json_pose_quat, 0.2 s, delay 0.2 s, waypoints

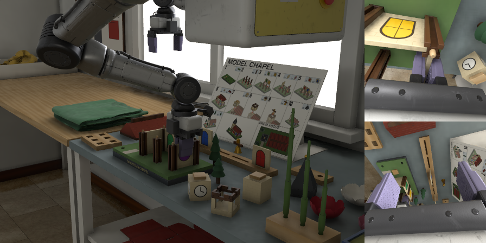R 640 -200 309, 0 0 -100, 0 -100 0, 94. L 274 0 72, 0 0 -100, -100 2 0, 5. Base. Camera -630 703 459, 77 -59 -26, -61 -79 1
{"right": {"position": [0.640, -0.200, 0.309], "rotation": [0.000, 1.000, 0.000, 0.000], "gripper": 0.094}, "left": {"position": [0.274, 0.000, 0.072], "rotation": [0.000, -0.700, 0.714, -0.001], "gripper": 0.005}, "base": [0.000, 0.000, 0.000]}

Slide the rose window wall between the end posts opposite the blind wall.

{"left": {"gripper": 0.017}}
